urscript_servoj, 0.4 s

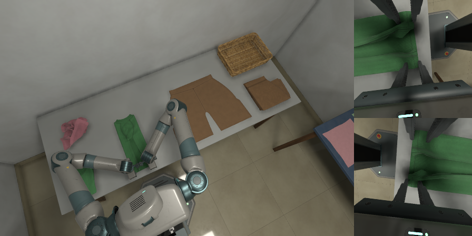R joints 83 16 -126 134 57 -69 37, 328 -67 18, 0 0 -100, 100 0 0, 32. L joints 79 20 -122 134 57 -74 32, 329 75 17, 0 0 -100, -100 0 0, 34. Torso joints 769. Base. Camera 97 -115 1519, 29 -17 -94, -43 -90 3
servoj([1.4572, 0.2743, -2.2025, 2.3344, 0.9988, -1.1978, 0.6419]) # right
rq_move(190) # right
servoj([1.3824, 0.3449, -2.1223, 2.3418, 0.9924, -1.2834, 0.5626]) # left
rq_move(187) # left
set_torso([0.769])
set_base([0.000, 0.000, 0.0000])

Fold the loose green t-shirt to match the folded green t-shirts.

servoj([1.4606, 0.2772, -2.2093, 2.3209, 0.9993, -1.1836, 0.6294]) # right
rq_move(212) # right
servoj([1.3838, 0.3449, -2.1244, 2.3316, 0.9912, -1.2814, 0.5546]) # left
rq_move(210) # left
set_torso([0.767])
set_base([0.000, 0.000, 0.0004])
